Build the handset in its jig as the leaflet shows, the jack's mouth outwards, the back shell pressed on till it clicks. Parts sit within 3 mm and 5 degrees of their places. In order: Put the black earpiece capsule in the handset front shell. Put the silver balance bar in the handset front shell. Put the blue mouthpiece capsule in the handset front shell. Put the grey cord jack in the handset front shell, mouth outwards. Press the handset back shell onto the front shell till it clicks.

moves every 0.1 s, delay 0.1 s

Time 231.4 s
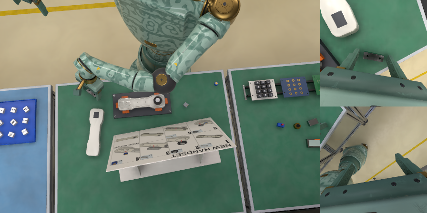C576 R381717399500600501409500542110e396645469 L425775333484597479420500560073e504717327

L501500500500500500460
L500500501500500500460
L500500501500500500490
L500499500500500500490
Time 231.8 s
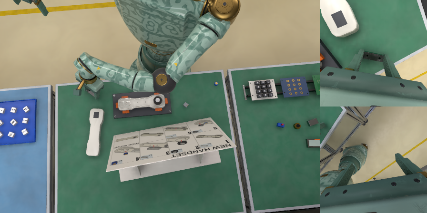C576 R382717399500600501409500542110e396645469 L425775333484596479420500560051e504717327

L500493500500500500490
L500484500
L501473500501498500500
L504467499501495500500
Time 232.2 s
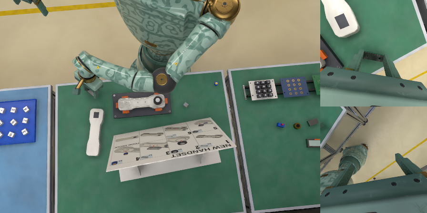C576 R381717399500600501409500542110e396645469 L425771334484597479420500560051e504716327

L516472496501491499500
L531480494501486499500
L548489490501482499500
L560495488501479499500
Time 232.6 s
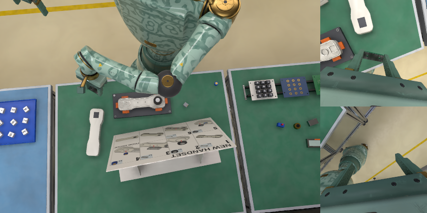C576 R381717399500600501409500542110e396645469 L434760331488597478411499546051e508708321

L565498487501477499500
L565498487500476499500
L564498487500478498500
L560499488500481498500
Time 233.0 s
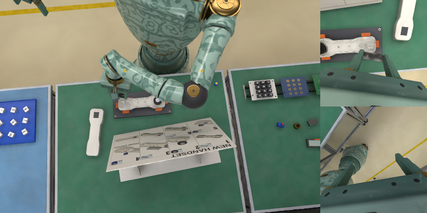C576 R382717399500600501409500542110e396645469 L461759325495597476401499515051e528701310

L550501490500484499500
L536505493499488499500
L519509497499492499500
L507511500500495499500
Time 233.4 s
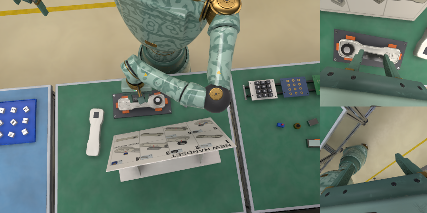C576 R382717399500600501409500542110e396645469 L480761321501597474400499494051e544697306

L502508500
hold
hold
L500499501
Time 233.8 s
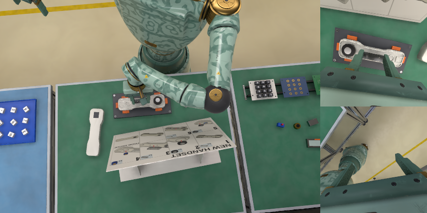C576 R382717399500600501409500542110e396645469 L481763321502597475400500491051e545698306

hold
L500502501499500500500
L500506501
L500508501
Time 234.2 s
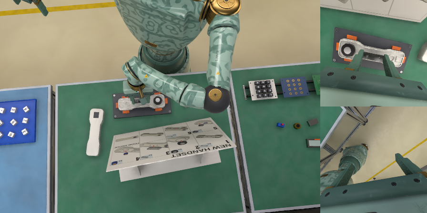C576 R382717399500600501409500542110e396645469 L481764321502597474400500491051e544699306

L501508501
L501508501
L500507501
hold
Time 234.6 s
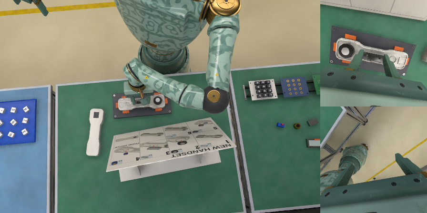C576 R382717399500600501409500542110e396645469 L481768321503597474400500491051e544701306

hold
hold
L500500500500499500514
L500500500500499500511
L501500500500500500500
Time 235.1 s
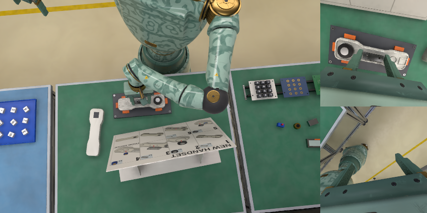C576 R382717399500600501409500542110e396645469 L481769321502597474400500490065e544702306

hold
L500496500
L500490500
L500483501501497501500
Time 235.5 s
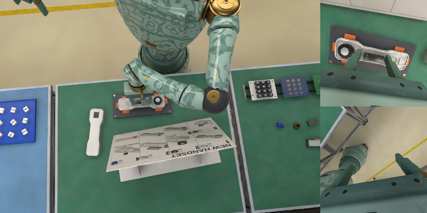C576 R382717399500600501409500542110e396645469 L481768321503597474400500490062e544702306

L501478501502492502500e504487499
L506480502503485503500
L515486505505478505500
L524493508506474505474
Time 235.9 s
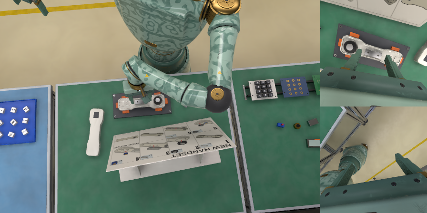C576 R381717399500600501409500542110e396645469 L482760322503597477402497478062e546696306

L530498510507473505500
L535501511507469504500
L539503513509463504500
L542504514510458503500
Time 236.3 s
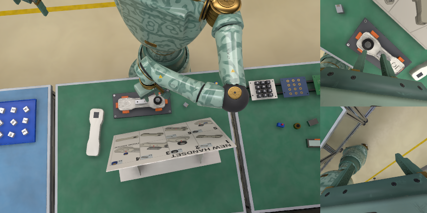C576 R382717399500600501409500542110e396645469 L494759325502599488420494440036e559693305

L543504514511454501500
L543504514512451498500
L542504515512450496500
L542503515512451494500
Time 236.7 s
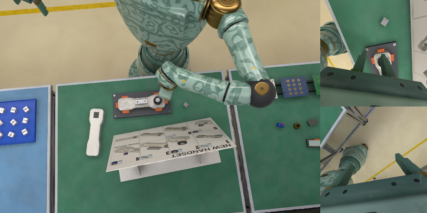C576 R382717399500600501409500542110e396645469 L512760331502600505476506403036e580692310

L542503515512452492500
L543503515511452489500
L544502514511453487500
L546502515512454485500
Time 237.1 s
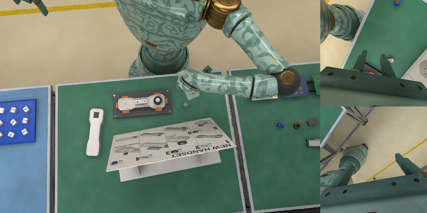C576 R382717399500600501409500542110e396645469 L530762337502597524547520414036e599693320

L548503516512454483500
L548503516511458482500
L547503515510464482500
L539503512508473485500
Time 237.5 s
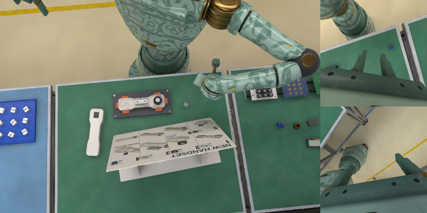C576 R382717399500600501409500542110e396645469 L550763343501591542593514467036e618697338

L527502508505483490500
L516501504503491494500
hold
L502500500
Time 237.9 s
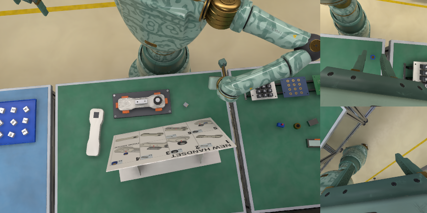C576 R382717399500600501409500542110e396645469 L562764346501587549600501497036e625700350

hold
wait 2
L500500501
hold
hold
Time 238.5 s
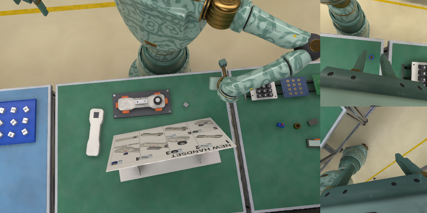C576 R382717399500600501409500542110e396645469 L563764346501587550600500497036e625700350

hold
L500502500
L500506500
L500511499
L499514499
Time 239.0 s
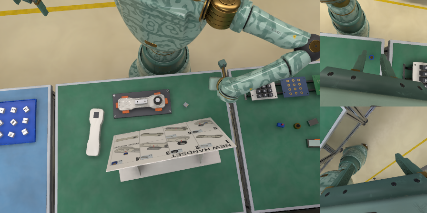C576 R382717399500600501409500542110e396645469 L563766346501587550600500497036e625700350

L499515500
L500514501500500500500
L500512501
L500510500
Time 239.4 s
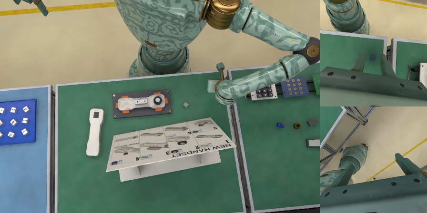C576 R382717399500600501409500542110e396645469 L562772346502586550600500497036e623700347

L500506500500500500500
hold
hold
hold
L500499500500500500464
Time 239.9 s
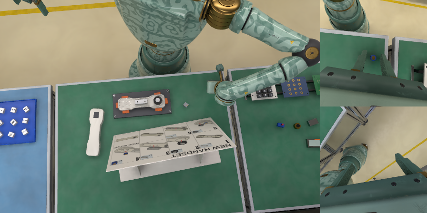C576 R382717399500600501409500542110e396645469 L562774346502586550600500497036e623700346

hold
hold
hold
hold
hold
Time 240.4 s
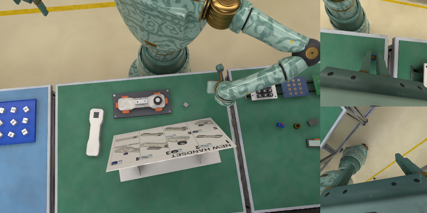C576 R382717399500600501409500542110e396645469 L562774346502586550600500497014e623700346

L500496500
L500489500
L500480500
L500471500500499500500
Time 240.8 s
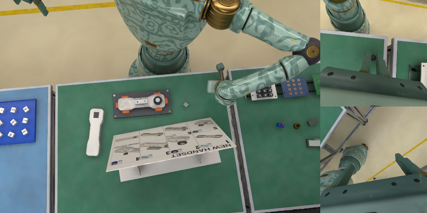C576 R382717399500600501409500542110e396645469 L562771346502587550600500497014e623700347

L491470498500498500500
L477477494500497499500
L461486489500497499500
L447494485500496500500
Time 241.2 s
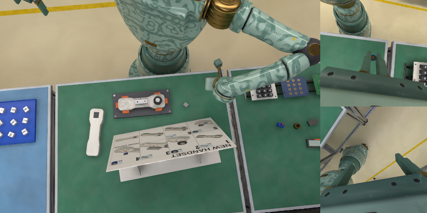C576 R382717400500600501409500542110e396645469 L556760344501587549600499500014e623698345

L439499484500495501500
L437500484500494501500
L436500484499493502500
L436500483499493502500
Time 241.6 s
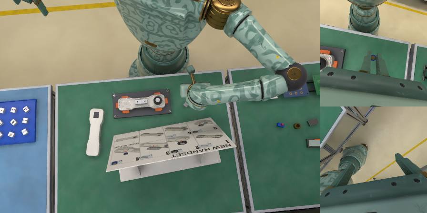C576 R382717399500600501409500542110e396645469 L530759338498587550600498507014e603694323

L436500483499494501500
L436500483500493501500
L436500483500493501500
L437500483499494501500
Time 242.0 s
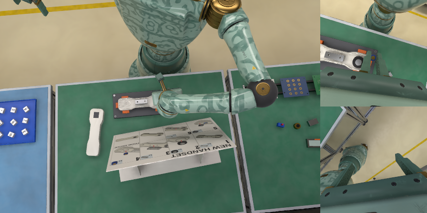C576 R381717399500600501409500542110e396645469 L502759331493586550599498516014e579693309

L437500483499494501500
L439500483499495501500
L446502485499496501500
L458505489499496501500
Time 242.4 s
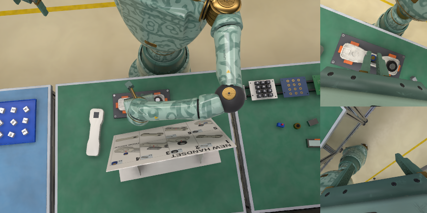C576 R382717399500600501409500542110e396645469 L476759324490587549597498523014e554694305

L473507493
L488511497500498501500
L497511499
hold
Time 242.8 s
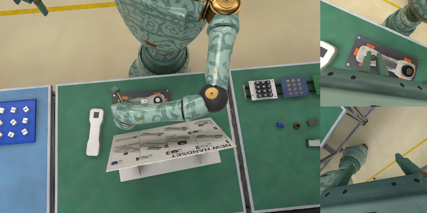C576 R381717399500600501409500542110e396645469 L466763322488586549596499526014e542697306

hold
hold
L500504500499499501500
L499507500
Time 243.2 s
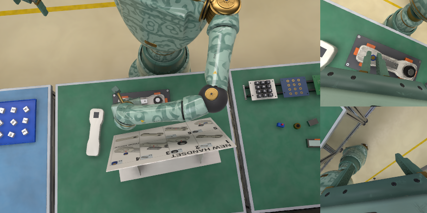C576 R381717399500600501409500542110e396645469 L466763322487587548596500527014e542698306

L499507500
L499506500
L500506500e497500500
L501505500
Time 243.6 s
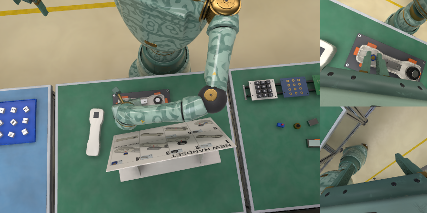C576 R382717399500600501409500542110e396645469 L465767322486587548596500527014e542700306

L501504500
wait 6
L500503500
hold
L501503501
L501502502
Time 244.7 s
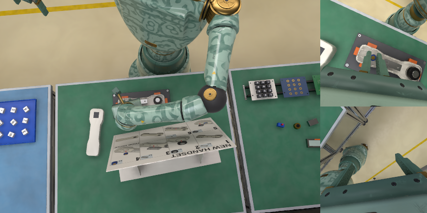C576 R382717399500600501409500542110e396645469 L465767322486587548596500527014e542699306

L502502501
hold
L502503500
L502503499
L502503498
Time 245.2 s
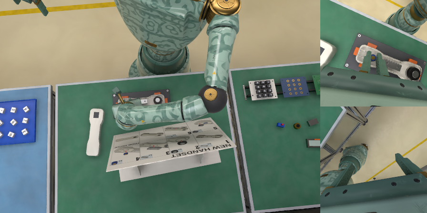C576 R382717400500600501409500542110e396645469 L466767322486587548596501527014e542699306

hold
L500503498
hold
L499503498
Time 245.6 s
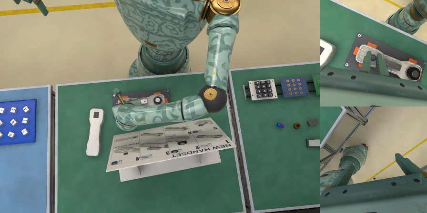C576 R382717400500600501409500542110e396645469 L466767322486586548596500527014e542700306

L498503498
L498503499
L498503500
L497502500
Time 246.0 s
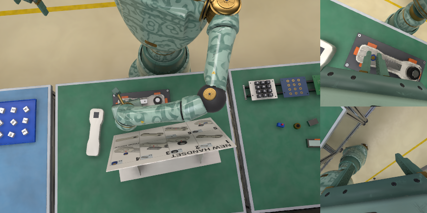C576 R382717400500600501409500542110e396645469 L465767322486586548596500527014e541700306

L498502501
L499502502
hold
L499503503
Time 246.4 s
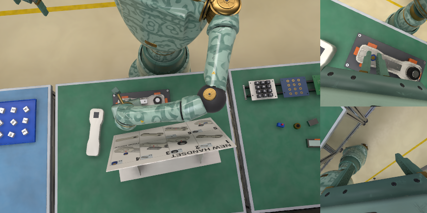C576 R382717399500600501409500542110e396645469 L465767322486587548596500527014e541699306

L500503504
L501502504
L501502503
L502503502
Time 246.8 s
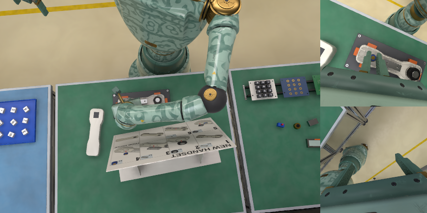C576 R382717399500600501409500542110e396645469 L465767322486587547596501527014e542699306

L503503501
L504503501
L504503500
L504503499
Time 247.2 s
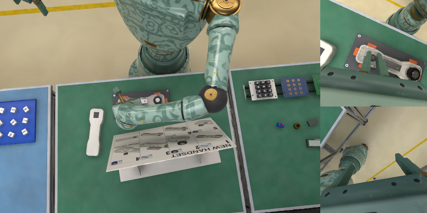C576 R381717400500600501409500542110e396645469 L466767322485587548596501528014e543699306

L503503498
L503503497
L502503496
L502503496
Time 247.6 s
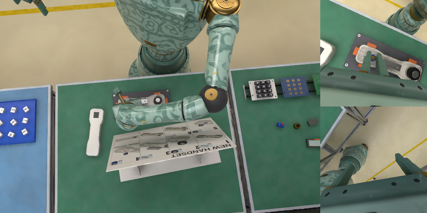C576 R381717400500600501409500542110e396645469 L466767322485586548596501528014e543700306

L502503496
L501504495
L500503495
L500503494
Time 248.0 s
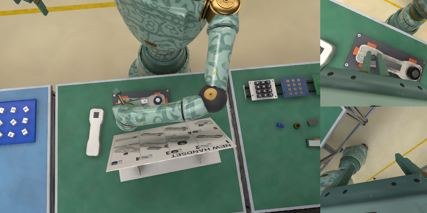C576 R382717400500600500409500542110e396645469 L466767322486586549596500527014e542700306

L499503494
L498503494
L499503496
L499503498
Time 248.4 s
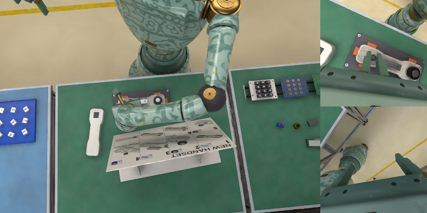C576 R382717400500600500409500542110e396645469 L466767322487586549596500527014e541700306

L500503500
L501502501
L502502502499501500500
hold
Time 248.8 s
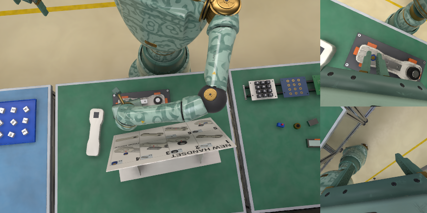C576 R382717399500600501409500542110e396645469 L466767322486587548596500527014e542699306

L502503502
hold
L501503501
L500503501
L500503502
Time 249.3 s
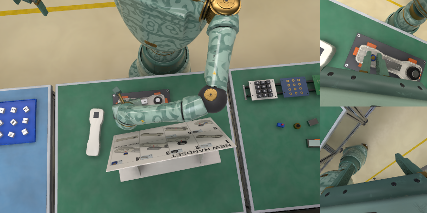C576 R382717399500600501409500542110e396645469 L466767322486587548596501526014e542699306

L500503503
L499503504
hold
L499503504
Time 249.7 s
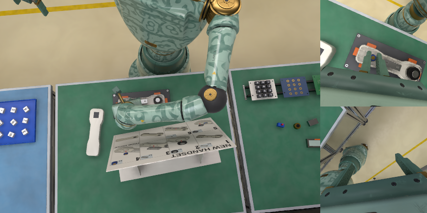C576 R382717399500600501409500542110e396645469 L466767322487587548596500526014e542699306

L499502505
L499503506
L500503507
L500503508
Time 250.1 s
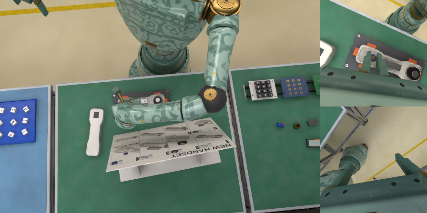C576 R382717399500600501409500542110e396645469 L466767322487587547596500527014e542699306

L500502507
L501503505501500500500
L501503503499500500500
L501503502
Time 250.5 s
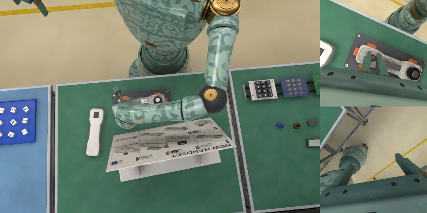C576 R382717399500600501409500542110e396645469 L466767322486588546596501527014e542699306

L501502500
L501500499500500500500
hold
L500501499500499500500
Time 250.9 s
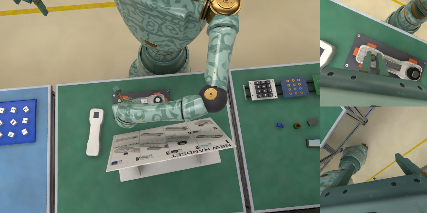C576 R381717400500600501409500542110e396645469 L466767322486588546596501527014e542699306

hold
L500502500
L499503496
hold
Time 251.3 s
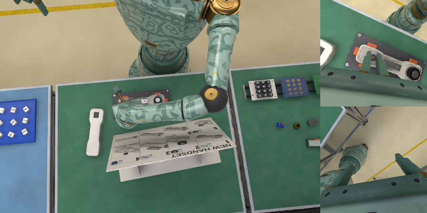C576 R382717400500600501409500542110e396645469 L466767322486588546596501528014e543699306

L499502498
L500503500
hold
hold
